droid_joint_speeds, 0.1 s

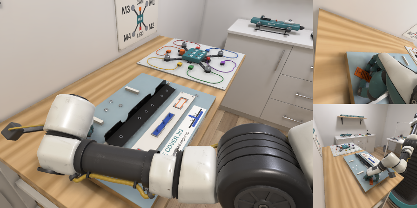R joints 45 -8 40 -37 -63 64, 657 -214 21, 3 3 -100, 68 -74 0, 16, tips 17 25 106, 17 69 107, 6 44 75, -10 41 66, -21 39 60. Torso joints 389. Base. Camera 337 51 459, 26 -75 -61, -93 -36 4

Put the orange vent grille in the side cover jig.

[0.00, 0.00, 0.00, 0.00, 0.00, 0.00, 0.91, 0.000, 0.000, 0.000, 0.000, 0.000, 0.000, 0.000, 0.000, 0.000, 0.000, 0.000, 0.000, 0.000, 0.000, 0.000, 0.000, 0.000, 0.000, 0.00]
